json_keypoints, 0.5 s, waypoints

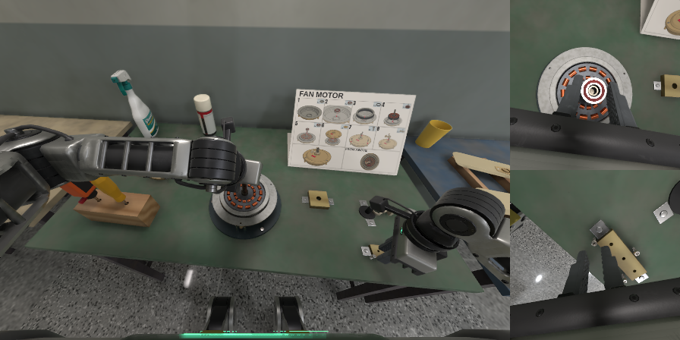R 238 -313 56, 0 0 -100, 84 -55 0, 19. L 407 30 153, 57 -14 -81, -23 -97 0, 33. Base. Head 0 49. Camera 118 0 497, 66 0 -75, 0 -100 0
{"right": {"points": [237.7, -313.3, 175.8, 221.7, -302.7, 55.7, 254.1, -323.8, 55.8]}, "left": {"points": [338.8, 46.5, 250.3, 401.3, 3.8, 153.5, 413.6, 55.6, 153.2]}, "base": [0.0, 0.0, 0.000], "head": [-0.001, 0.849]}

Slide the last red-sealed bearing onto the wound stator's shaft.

{"left": {"points": [339.0, 46.5, 210.4, 405.3, 20.0, 113.4, 409.9, 39.5, 113.3]}, "head": [-0.001, 0.846]}
